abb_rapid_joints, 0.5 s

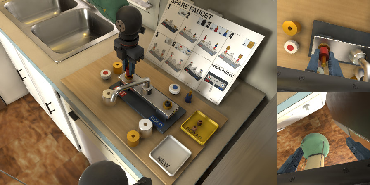R joints -7 27 -11 132 28 -115 29, 468 -276 981, 0 0 -100, 0 -100 0, 110. L joints 87 35 -114 100 -98 65 -100, 747 118 1027, 0 0 -100, 22 -98 0, 22. Torso joints 943. Base. Camera 451 -398 1575, 37 54 -75, 85 -53 3
T_ROB_R: MoveAbsJ [-7.4,27.4,-11.3,132.0,27.7,-115.1,28.8], vmax, fine, tool0;
T_ROB_R: g_MoveTo 110.0;
T_ROB_L: MoveAbsJ [87.1,34.7,-114.2,100.3,-97.8,64.8,-99.7], vmax, fine, tool0;
T_ROB_L: g_MoveTo 22.3;
Set_torso [943.3];
Set_base [0.0,0.0,0.0];

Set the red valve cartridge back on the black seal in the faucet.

T_ROB_L: MoveAbsJ [86.7,34.6,-114.3,100.0,-98.2,64.5,-99.6], vmax, fine, tool0;
T_ROB_L: g_MoveTo 12.5;
